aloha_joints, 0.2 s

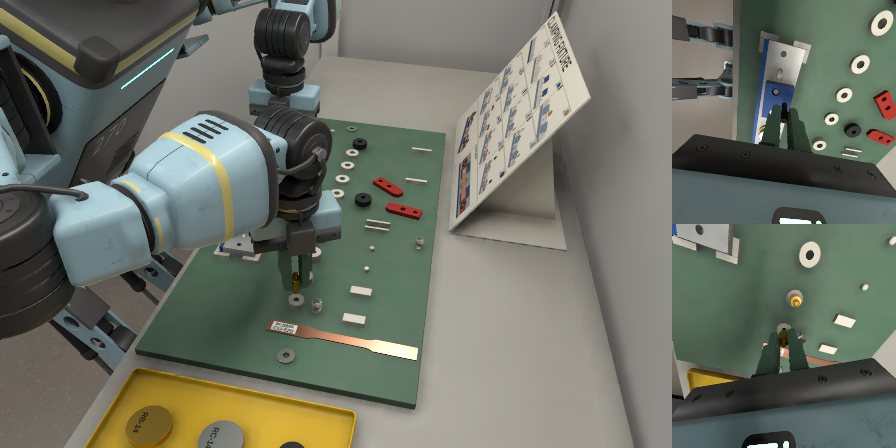R joints 129 51 -95 113 93 -89 -57, 478 -233 878, 1 -1 -100, 87 50 0, 13. L joints 139 25 -100 122 -78 79 5, 380 60 900, 0 -1 -100, 100 0 0, 10. Torso joints 336. Base. Camera 633 -755 1385, -15 78 -61, 98 21 3
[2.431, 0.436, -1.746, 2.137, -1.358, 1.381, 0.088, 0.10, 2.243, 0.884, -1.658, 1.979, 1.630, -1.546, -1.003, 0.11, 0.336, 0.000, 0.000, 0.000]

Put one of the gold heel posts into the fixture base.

[2.438, 0.438, -1.736, 2.135, -1.346, 1.390, 0.086, 0.00, 2.252, 0.881, -1.647, 2.019, 1.643, -1.557, -0.959, 0.00, 0.336, 0.000, 0.000, 0.000]
